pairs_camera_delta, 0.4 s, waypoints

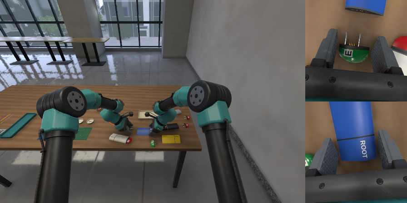R -7 199 902, -56 65 52, 3 -61 79, 64. L -162 192 908, 59 62 52, -3 66 -75, 55. Camera 716, 0 -81 -59

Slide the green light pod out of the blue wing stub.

R: position x=+0 y=-2 z=-4 rotation rx=+0.0 ry=-0.1 rz=-0.3 grip=+6 | L: position x=+0 y=-5 z=-4 rotation rx=-0.1 ry=+0.1 rz=-0.1 grip=+5
